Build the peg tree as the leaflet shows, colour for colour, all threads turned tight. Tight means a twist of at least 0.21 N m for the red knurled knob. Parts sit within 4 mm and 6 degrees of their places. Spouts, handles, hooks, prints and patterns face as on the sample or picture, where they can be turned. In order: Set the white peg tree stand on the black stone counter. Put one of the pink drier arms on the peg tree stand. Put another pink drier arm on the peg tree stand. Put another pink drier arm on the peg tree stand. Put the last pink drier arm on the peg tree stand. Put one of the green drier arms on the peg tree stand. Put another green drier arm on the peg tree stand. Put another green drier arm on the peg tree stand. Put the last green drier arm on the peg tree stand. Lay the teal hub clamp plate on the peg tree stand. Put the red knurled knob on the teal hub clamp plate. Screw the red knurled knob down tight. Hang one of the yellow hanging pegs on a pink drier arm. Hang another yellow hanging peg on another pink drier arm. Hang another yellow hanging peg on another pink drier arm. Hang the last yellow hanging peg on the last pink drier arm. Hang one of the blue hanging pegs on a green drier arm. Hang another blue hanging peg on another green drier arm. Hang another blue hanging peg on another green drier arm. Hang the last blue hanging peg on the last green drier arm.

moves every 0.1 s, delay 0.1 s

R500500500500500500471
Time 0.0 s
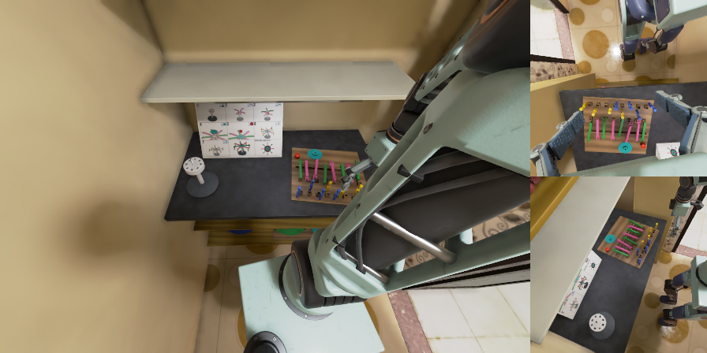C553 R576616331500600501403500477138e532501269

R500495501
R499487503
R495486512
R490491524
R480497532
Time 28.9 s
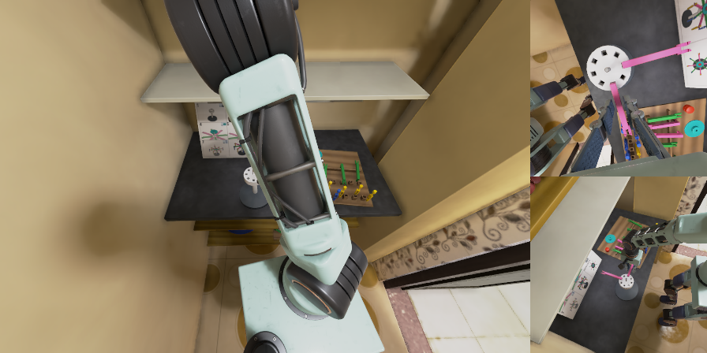C553 R504645365499600501499499600023e494515302

R509480505500497500500
R519485511500495499500
R533493521502487499500
R544499528503478499500
R550504531504472498500
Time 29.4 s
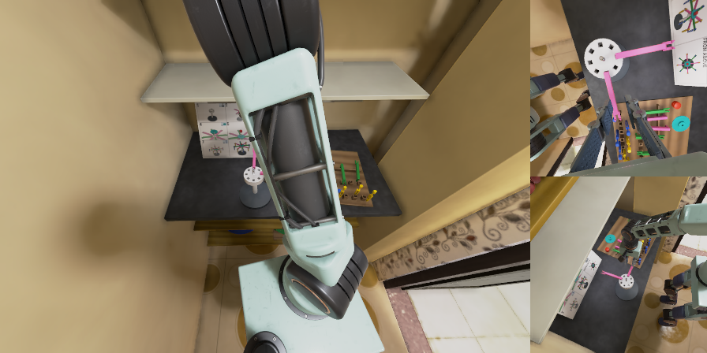C553 R512637370499600502489498599028e499513301

R552509532504470497500
R550513531504469496500
R550517532504469495500
R547521531504469495500
R545526530504469495500
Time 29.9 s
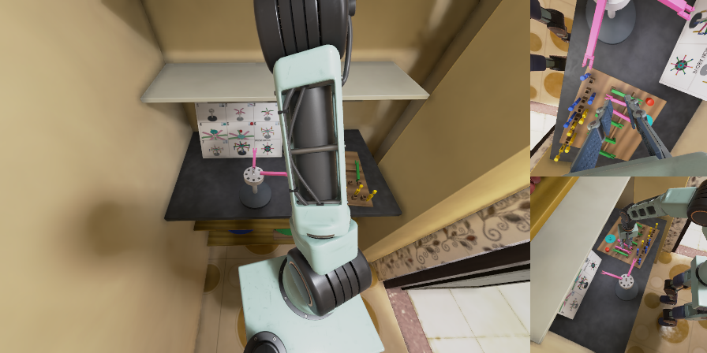C553 R539642388501600510438493578028e511518318

R544531530505469494500
R540534528505470494500
R532534523503475495500
R525534518502482496500e523525522
R513530511502490497500e513520516
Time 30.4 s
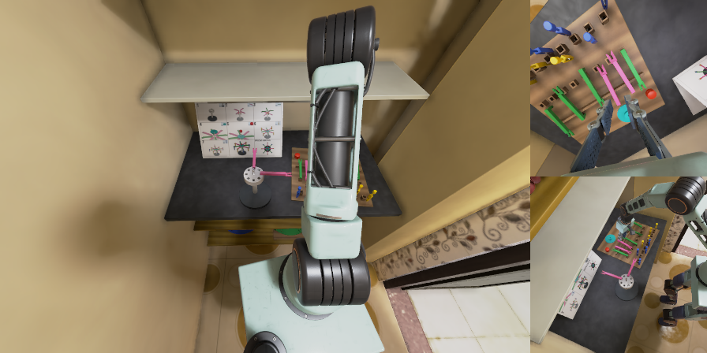C553 R561659404503598518406497534028e529531333

R503524503502495499500e507513510
R499512500e503506504
Re500501501
R499500500
hold
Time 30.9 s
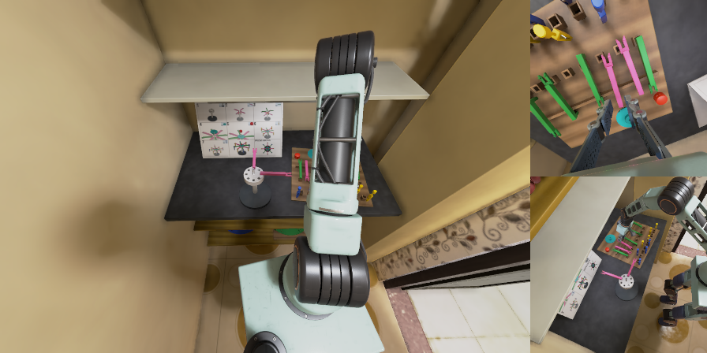C553 R565669406503598520403498525028e534537339

R499501499
R499505497
R499510496
R499515496
R500517498500500499500
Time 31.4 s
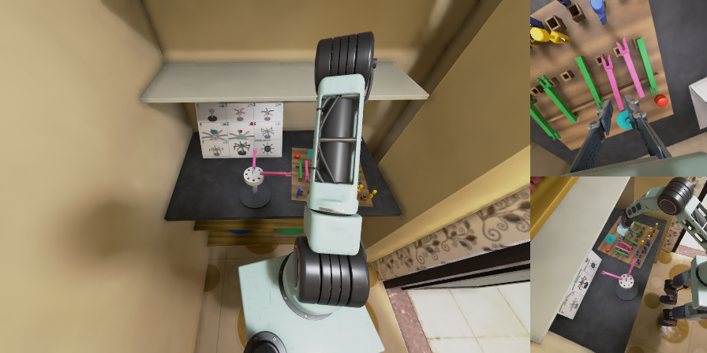C553 R564671405503598521403498525028e534538339

R500514499
R499510500
R500506500
R500504500
R500502500
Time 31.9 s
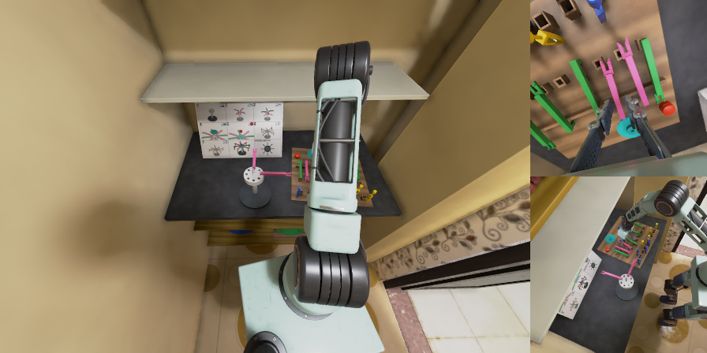C553 R564678405504598521403499525028e535542341

hold
R500500500500500500479
hold
hold
hold
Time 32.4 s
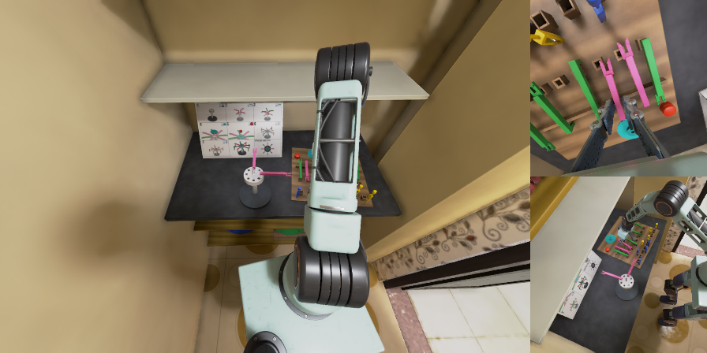C553 R564678405504598521403499525016e535542342

hold
hold
hold
R500500500500500500504
hold
hold
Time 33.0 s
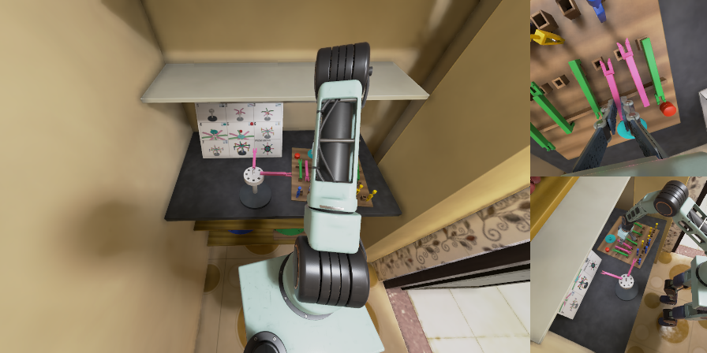C553 R564678405504598521403499525011e535542342

hold
hold
R500490500
R500478499
R499470498
R495466498499501500500
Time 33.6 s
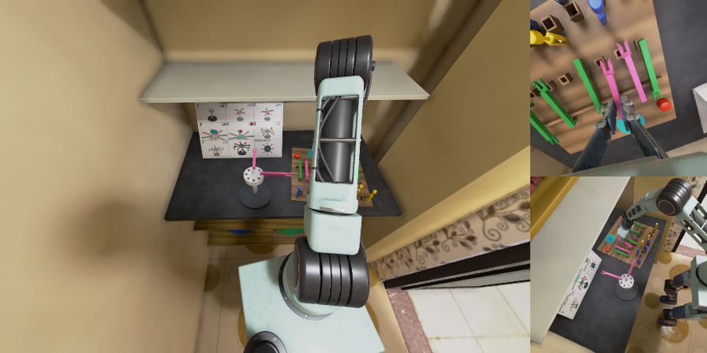C553 R564672405504598521403499525011e534539340

R483466494499505501500
R469469488499509501500
R458471483499515500500
R452471481498520501500
R448473481498522501500
